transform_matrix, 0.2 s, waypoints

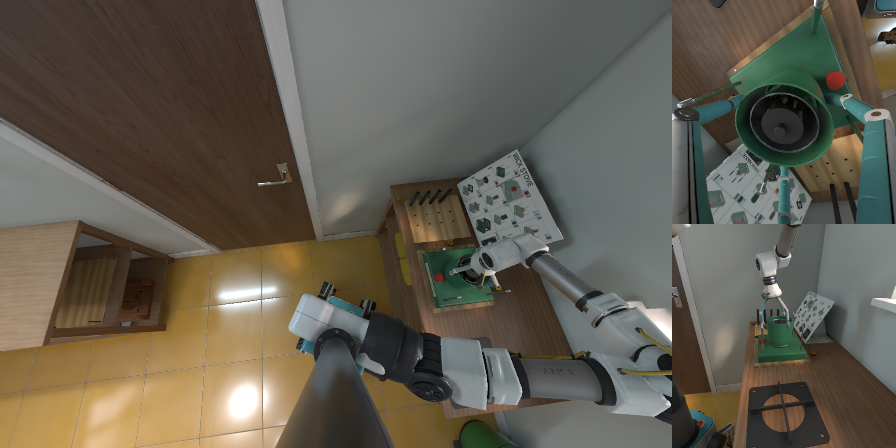R 411 -412 163, 11 -19 -97, 51 86 -11, 127, tips 0 -68 199, 62 37 199, -60 36 200. Base. Camera 33 11 1136, 34 15 -93, 39 -92 -1
matrix: -0.855 0.505 0.115 0.411 0.480 0.856 -0.194 -0.412 -0.196 -0.111 -0.974 0.163; gripper: 0.127; thumb: 0.000 -0.068 0.199; index: 0.062 0.037 0.199; middle: -0.060 0.036 0.200
base: 0.000 0.000 0.000

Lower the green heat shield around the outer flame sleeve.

matrix: -0.855 0.506 0.117 0.411 0.480 0.856 -0.193 -0.412 -0.198 -0.109 -0.974 0.151; gripper: 0.113; thumb: 0.000 -0.047 0.200; index: 0.032 0.018 0.199; middle: -0.033 0.018 0.200
